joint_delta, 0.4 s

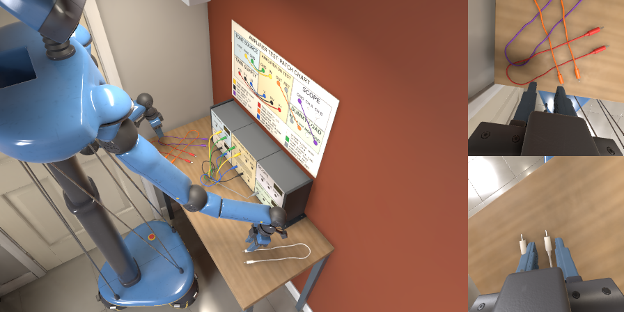R joints 36 27 54 -6 -106 167, 402 -480 61, -39 17 -90, 40 92 -1, 30. L joints 12 -22 132 2 -102 -12, 315 258 151, 14 0 -99, -1 -100 0, 30. Torso joints 827. Base. Camera 18 -981 1318, 35 57 -74, 85 -52 0

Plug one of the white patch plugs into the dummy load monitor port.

R503528381508593514500
